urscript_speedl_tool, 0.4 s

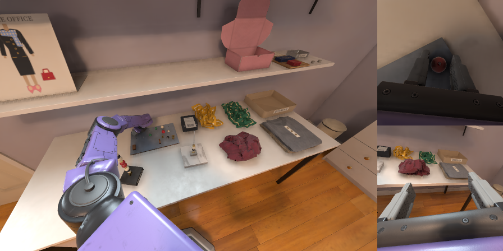R 530 384 -117, 3 12 99, 92 -38 2, 94. L -404 710 647, -60 77 23, 35 0 94, 38. Head 34 45. Camera 1543, 0 71 71, 100 0 0

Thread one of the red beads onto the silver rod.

speedl(in_tool([0.000, 0.000, 0.000, 0.00, 0.00, 0.00]), a=5) # right
rq_move(0) # right
speedl(in_tool([-0.002, 0.000, 0.001, 0.00, 0.00, 0.00]), a=5) # left
rq_move(151) # left
set_head([0.00, 0.00])
